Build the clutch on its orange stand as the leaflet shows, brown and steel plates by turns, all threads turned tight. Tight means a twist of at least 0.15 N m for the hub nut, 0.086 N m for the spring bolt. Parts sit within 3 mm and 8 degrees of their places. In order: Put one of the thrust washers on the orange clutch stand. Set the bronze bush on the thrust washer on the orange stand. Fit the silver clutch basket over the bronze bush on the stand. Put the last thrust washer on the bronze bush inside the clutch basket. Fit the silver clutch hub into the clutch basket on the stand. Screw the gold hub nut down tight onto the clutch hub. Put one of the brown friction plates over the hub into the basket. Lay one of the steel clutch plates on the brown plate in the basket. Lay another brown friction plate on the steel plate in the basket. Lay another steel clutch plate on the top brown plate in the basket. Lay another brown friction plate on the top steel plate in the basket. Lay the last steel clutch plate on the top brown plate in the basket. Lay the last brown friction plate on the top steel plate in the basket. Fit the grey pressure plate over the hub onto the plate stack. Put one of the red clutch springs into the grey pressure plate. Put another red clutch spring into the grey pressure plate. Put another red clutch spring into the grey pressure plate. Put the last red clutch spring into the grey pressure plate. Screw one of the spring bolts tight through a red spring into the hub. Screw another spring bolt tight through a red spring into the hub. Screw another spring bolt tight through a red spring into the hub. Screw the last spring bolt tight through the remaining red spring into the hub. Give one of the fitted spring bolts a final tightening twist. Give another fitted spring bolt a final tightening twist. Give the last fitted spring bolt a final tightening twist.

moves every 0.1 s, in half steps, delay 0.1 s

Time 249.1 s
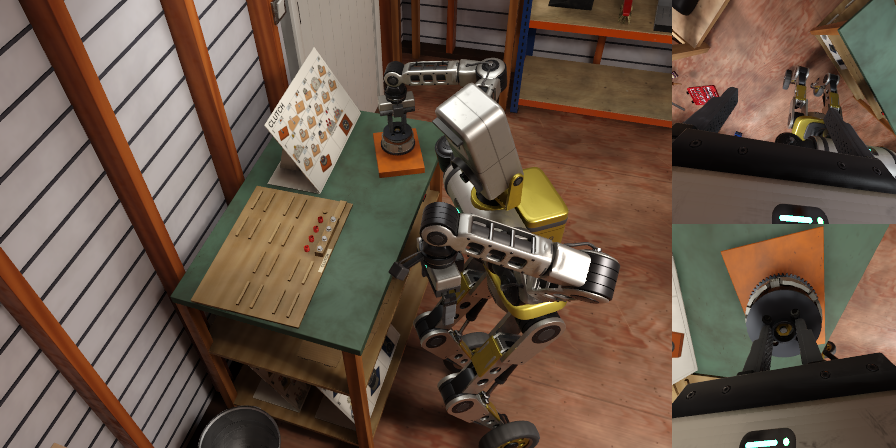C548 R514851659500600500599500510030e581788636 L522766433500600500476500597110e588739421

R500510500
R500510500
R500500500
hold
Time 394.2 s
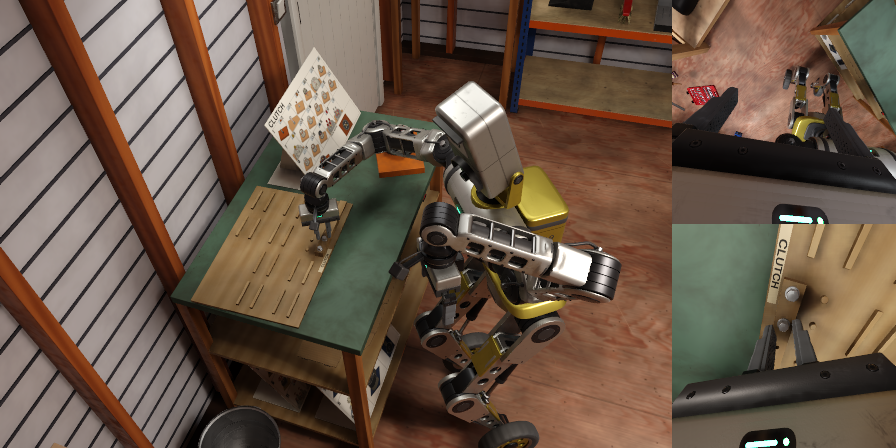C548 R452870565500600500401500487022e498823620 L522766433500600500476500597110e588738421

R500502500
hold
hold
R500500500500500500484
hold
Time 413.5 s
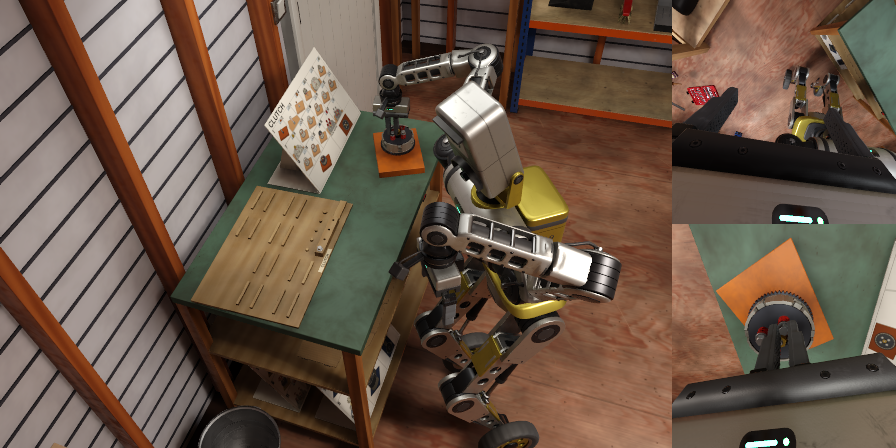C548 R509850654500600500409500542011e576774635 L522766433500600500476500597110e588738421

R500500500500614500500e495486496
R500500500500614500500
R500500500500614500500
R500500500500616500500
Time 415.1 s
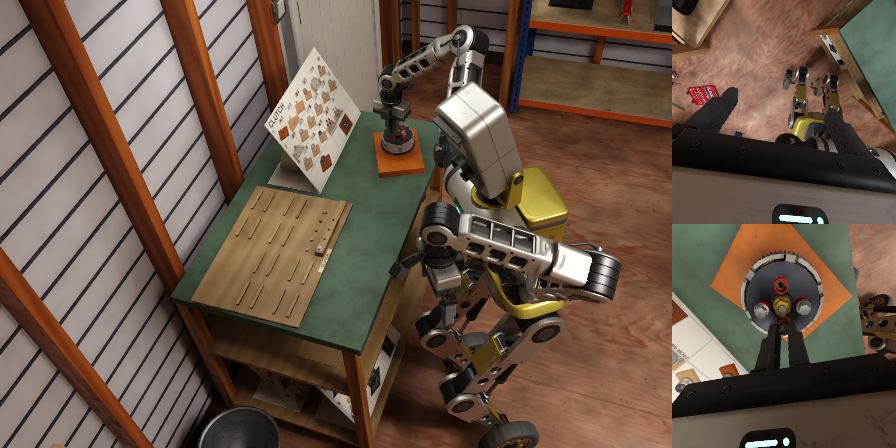C548 R510850654500600500571500430011e561752627 L522766433500600500476500597110e588738421

R498498501500614500500
R498498501501588502500
R498498501500542500500
hold
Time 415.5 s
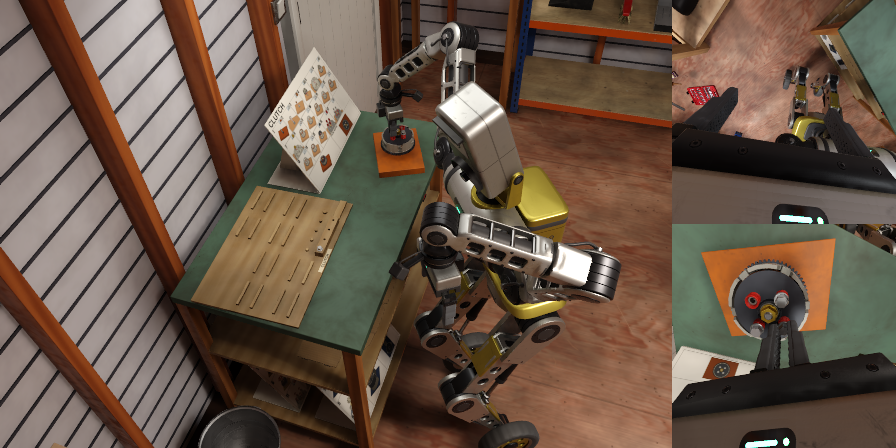C548 R510850654500600499517499401011e555748625 L522766433500600500476500597110e588738421

hold
R498498501501500502510
R498498501501500502507
hold
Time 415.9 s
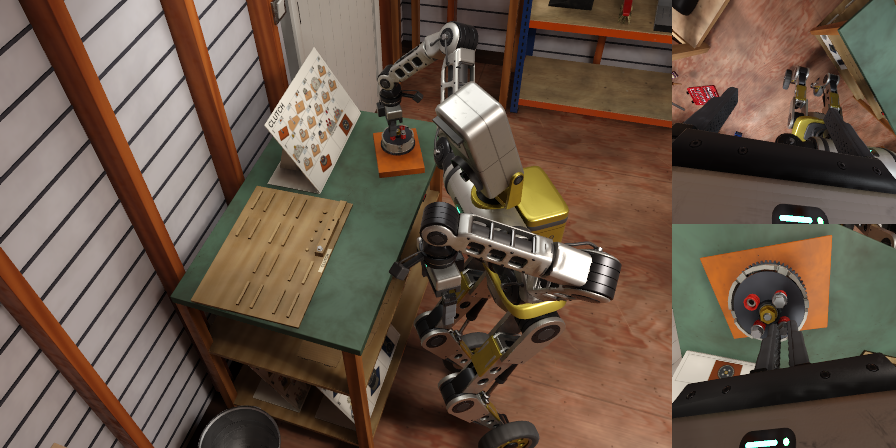C548 R509850654500600500516500401018e555747624 L522766433500600500476500597110e588738421

hold
R503500501500490500500
R503502501500450500500
R502502499500408500500
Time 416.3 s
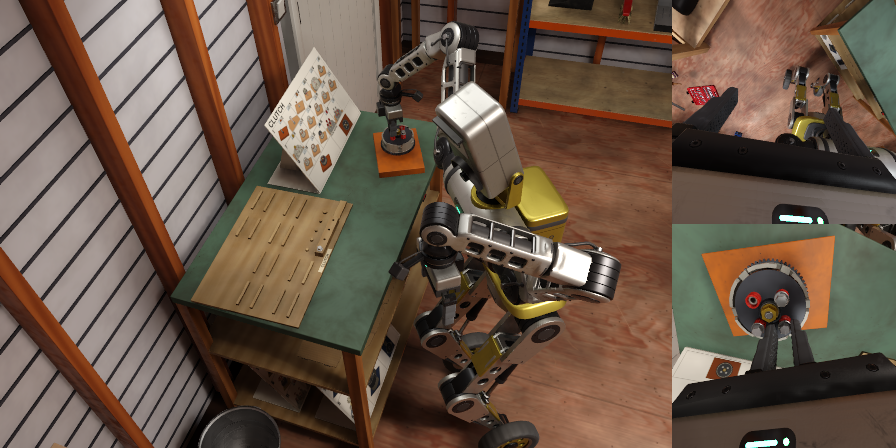C548 R510850654499600500532500405018e557749625 L522766433500600500476500597110e588738421

R500500500500390500500
R500500500499386498500
R500500500500386500500
R500500500500386500500
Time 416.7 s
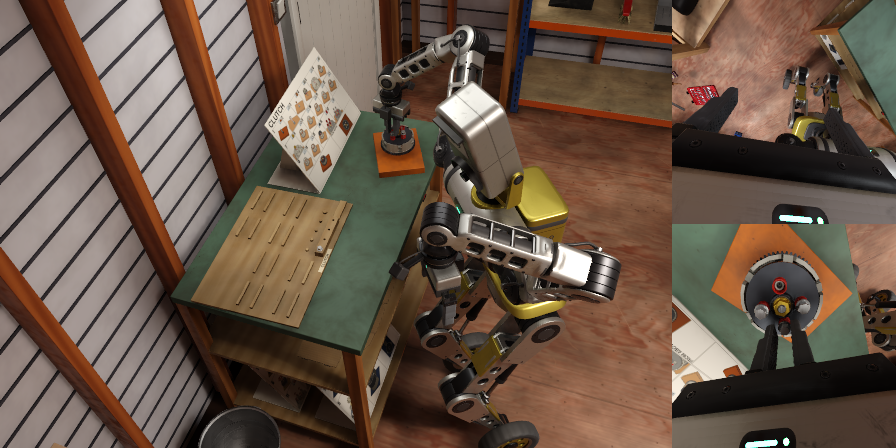C548 R509850654500600500592500462018e565756629 L522766433500600500476500597110e588738421

R501500497500386500500
R500500500500386500500
R500500500500386500500
R500500500500386500500
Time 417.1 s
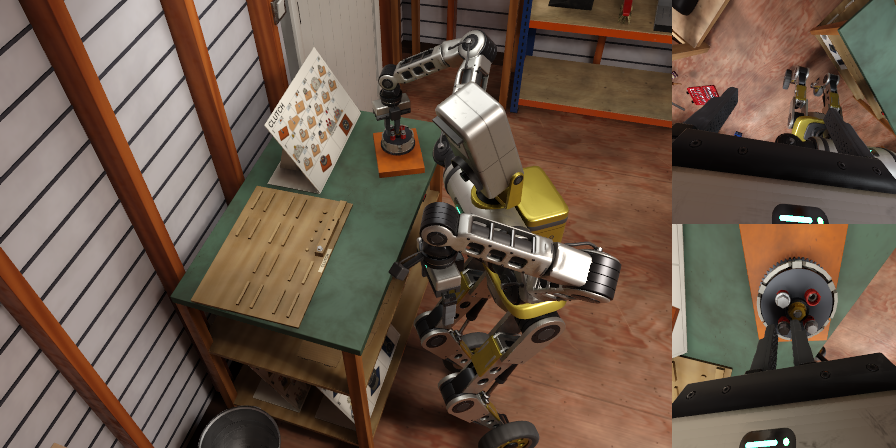C548 R510850654500600500589500546018e570763632 L522766433500600500476500597110e588738421

R499502498500386500500
R499502498500386500500
R500500500500384500500
R501500502500384500500
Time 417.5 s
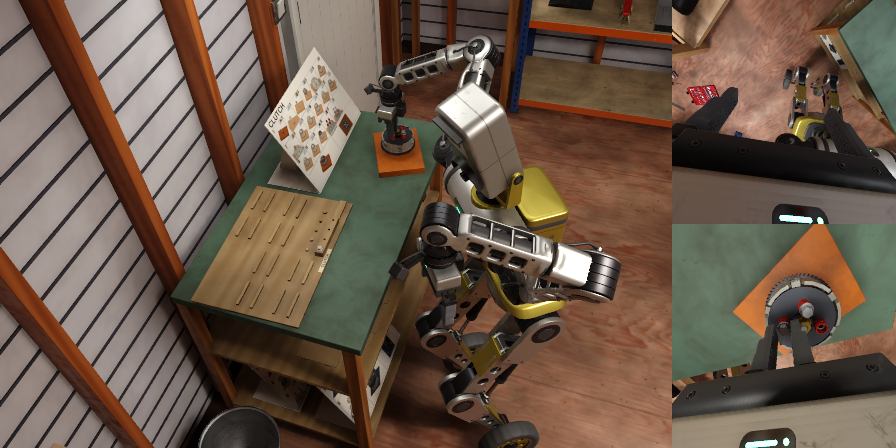C548 R509850654500600500521500598018e574769634 L522766433500600500476500597110e588738421

R500500500500386500500
R500500500500386500500
R500500500500386500500
R500500500500386500500
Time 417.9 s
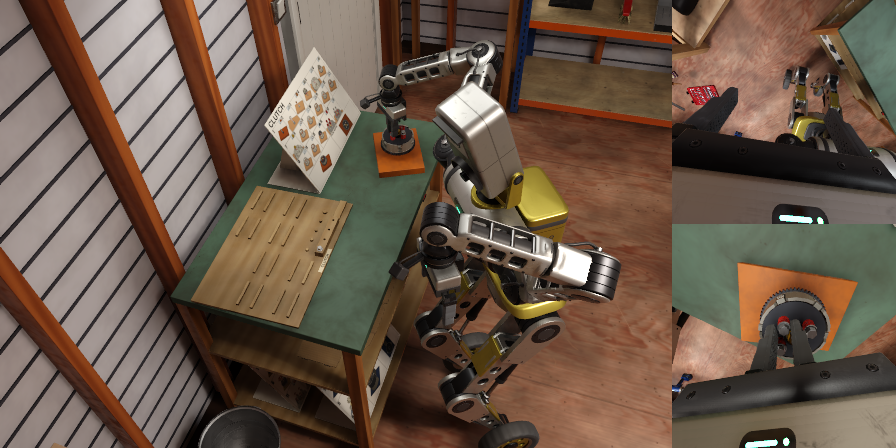C548 R509850654500600500439500579018e576773635 L522766433500600500476500597110e588738421

R502500499500386500500
R500500500500386500500
R500500500500386500500
R500500500500384500500
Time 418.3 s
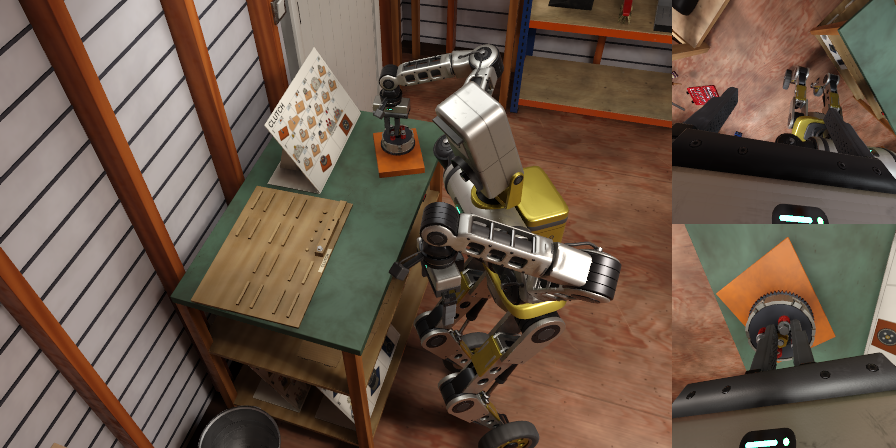C548 R510850654500600500400500505018e577777636 L522766433500600500476500597110e588738421

R500500500500384500500
R499500498498394501500
R499500498498434501500
hold
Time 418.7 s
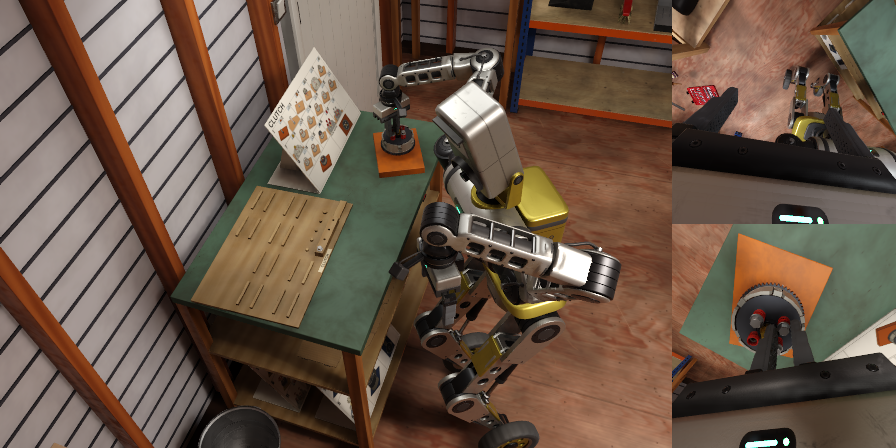C548 R509850654500600500422500437018e578780636 L522766433500600500476500597110e588738421

hold
hold
R501500502500500500489
hold
hold
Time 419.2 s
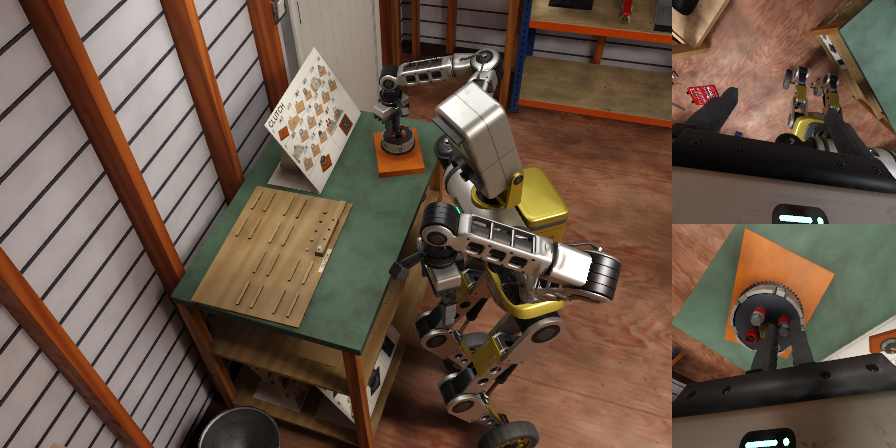C548 R510850654500600500423499436011e578780636 L522766433500600500476500597110e588738421

hold
R500498500502526499496
R500500500502572499500
R500500500500604500500e499490498
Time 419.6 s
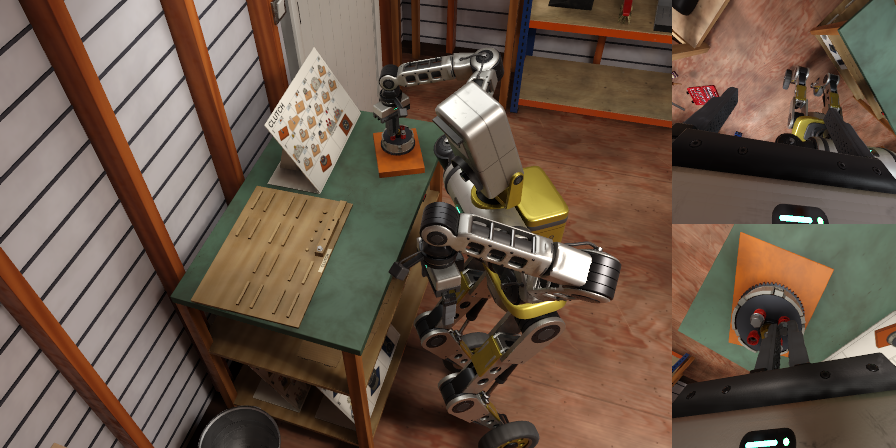C548 R510850654500600500409500458011e578779636 L522766433500600500476500597110e588738421

R500500500500614500500
R500500500500614500500
R500500500499614498500
R500500500501616497500
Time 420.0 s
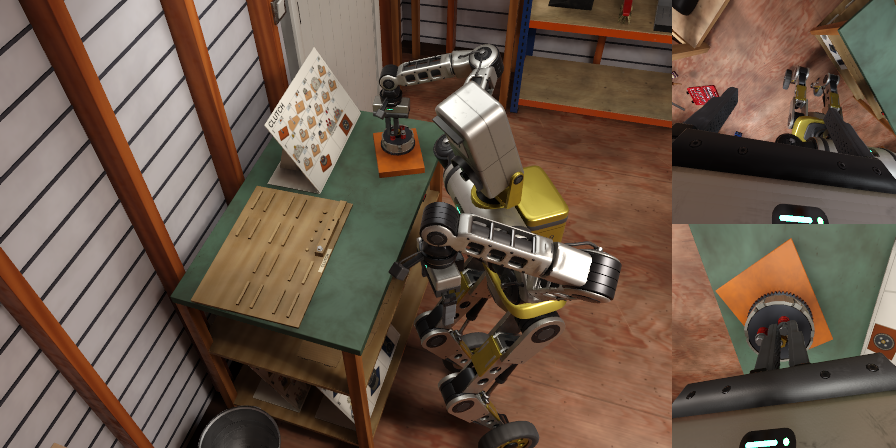C548 R509850654500600500409500542011e576775635 L522766433500600500476500597110e588738421

R500500500502616499500
R500500500500614500500e495484496
R500500500500614500500
R500498500500614500500
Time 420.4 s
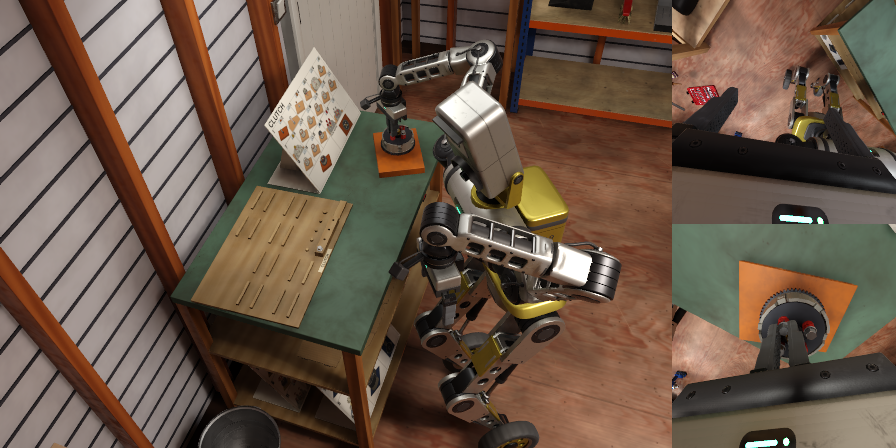C548 R509850654500600500474500597011e575771634 L522766433500600500476500597110e588738421

R500498500499614498500
R500498500499616498500
R500498500500616500500
R500498500502614499500
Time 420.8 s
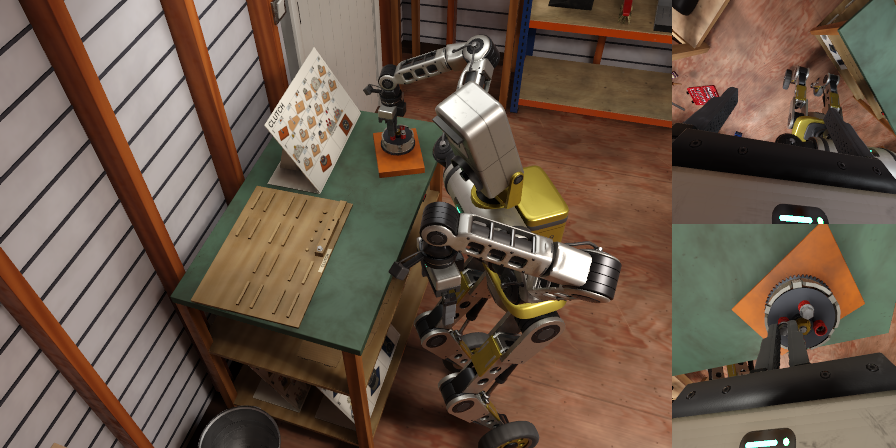C548 R509850654500600500557500582011e572765633 L522766433500600500476500597110e588738421

R500498500502614499500
R500498500500614500500
R500498500500614500500
R500498500500614500500
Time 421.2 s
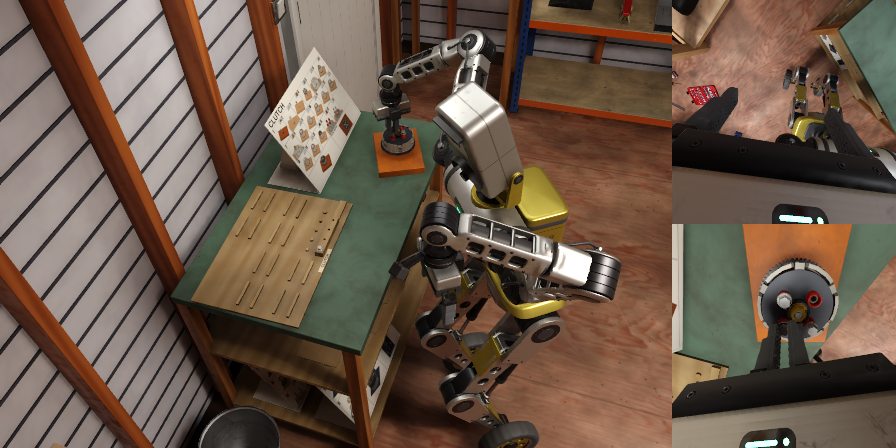C548 R510850654500600500600500509011e568759631 L522766433500600500476500597110e588738421

R500498500500616500500
R500498500502616499500
R500498500502614499500
R498498501500614500500
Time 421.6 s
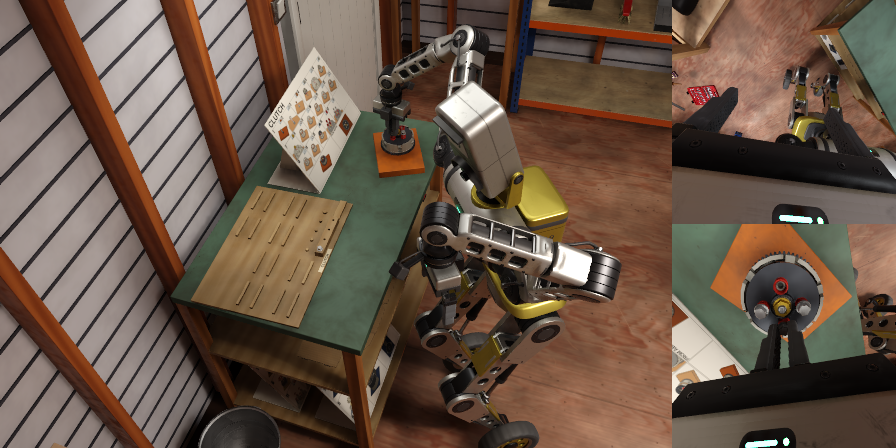C548 R510850654500600500571500429011e561753628 L522766433500600500476500597110e588738421

R498498501500614500500
R498498501502588499500
R498498501502542499500
hold
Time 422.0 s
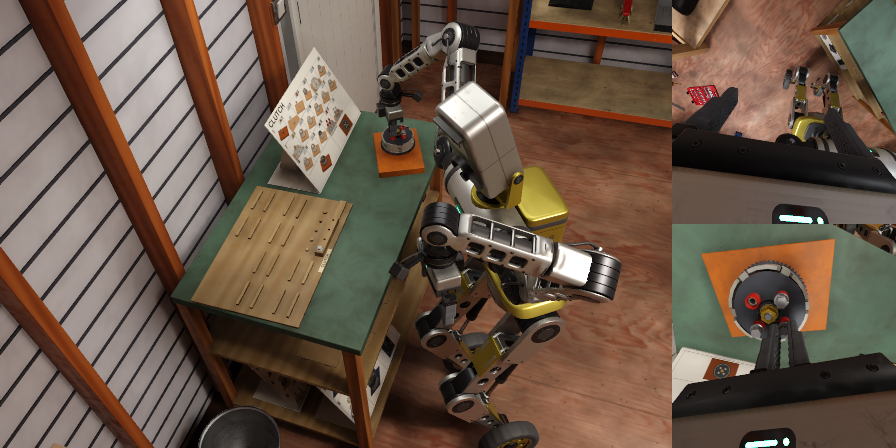C548 R510850654501600500516500401011e555748625 L522766433500600500476500597110e588738421

R498498501501500502500
hold
hold
R498498501500498500510
R498498501500498500507
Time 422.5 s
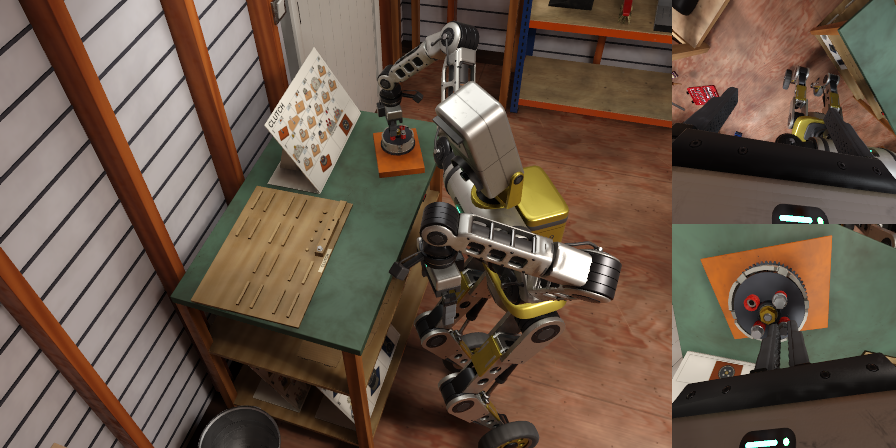C548 R510850654500600500515500401013e555748625 L522766433500600500476500597110e588738421

hold
hold
R500500500500472500500
R500500500500426500500
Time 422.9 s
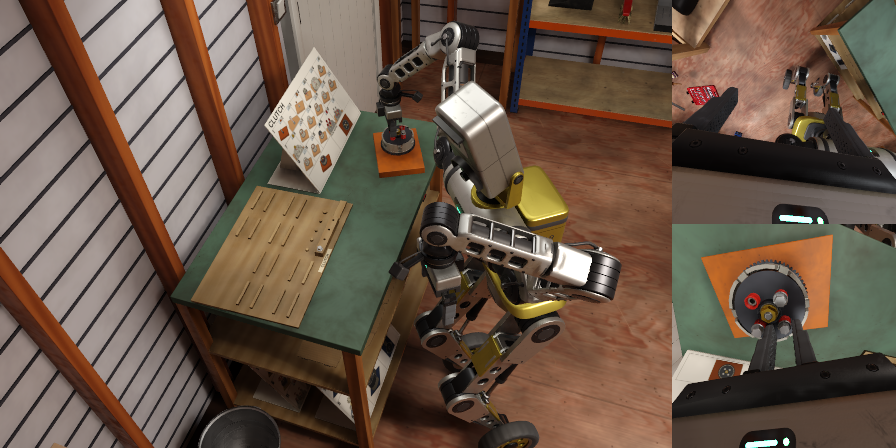C548 R509850654500600500524500403021e556749625 L522766433500600500476500597110e588738421

R502502499498396501500
R502502499498388501500
R500500500500388500500
R500500500500386500500
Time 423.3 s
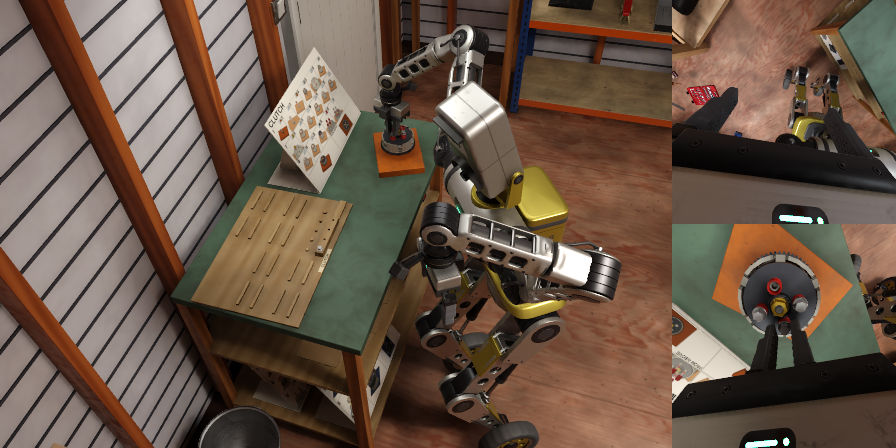C548 R509850654500600500587500452018e565756629 L522766433500600500476500597110e588738421

R500500500500386500500
R500500500500386500500
R500500500500386500500
R500500500500386500500
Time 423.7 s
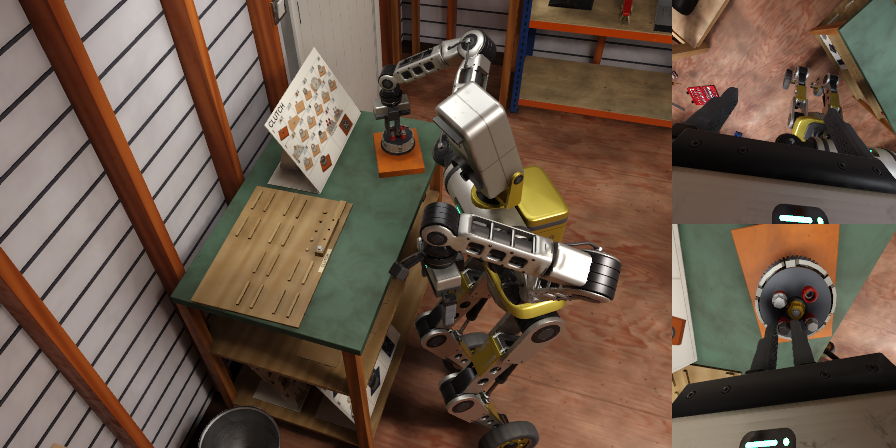C548 R509850654500600500593500536018e570762632 L522766433500600500476500597110e588738421

R500500500500386500500
R501500497500386500500
R502500499500386500500
R500500500500384500500
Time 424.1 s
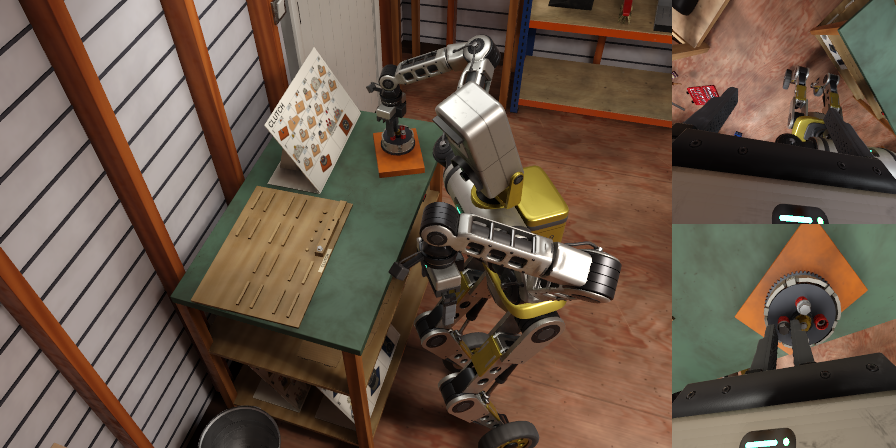C548 R510850654500600500533500595018e574768634 L522766433500600500476500597110e588738421

R498500501500384500500
R500500500500386500500
R500500500500386500500
R500500500500386500500
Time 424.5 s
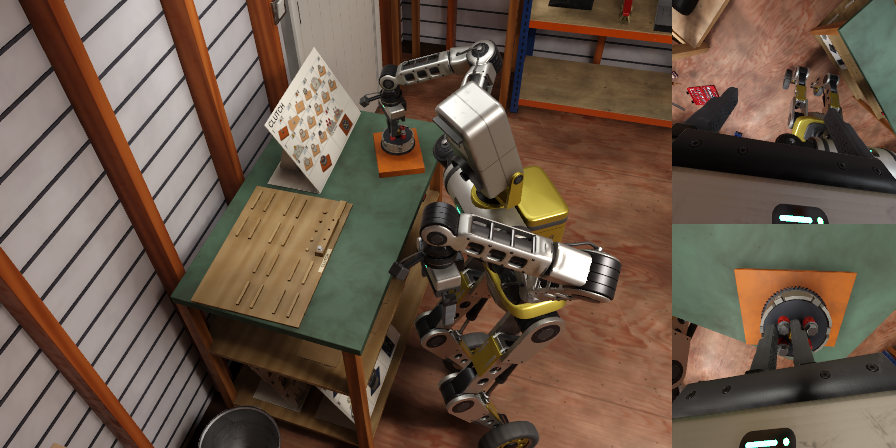C548 R509850654500600500448500586018e576773635 L522766433500600500476500597110e588738421

R500500500500386500500
R500500500500386500500
R500500500500386500500
R500500500500386500500
